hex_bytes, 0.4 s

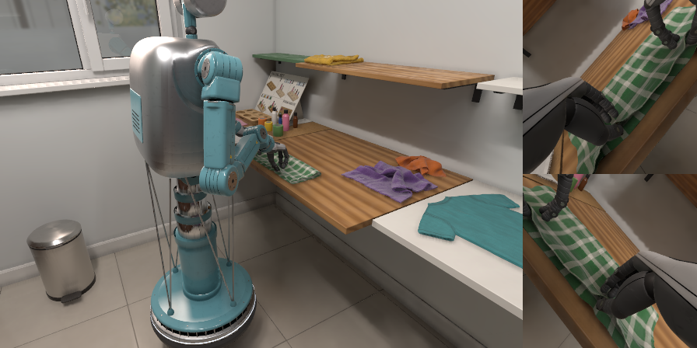R 61 525 1233, 14 98 14, 69 -20 69, 13, tips 15 32 125, 21 59 127, 4 59 125. L -35 524 1392, 20 98 5, -95 21 -25, 15, tips 15 -32 124, 21 -61 125, 4 -63 125. Base. Camera 1328, -1 41 91, 100 2 0

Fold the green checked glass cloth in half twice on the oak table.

80E7AA7F78C47FE802AE17FE7EE80180483C7FD7FC8337FC80E84F7E57417FB7FFAD68017FF7FA8017EC7FE7FF7D87FD800800800
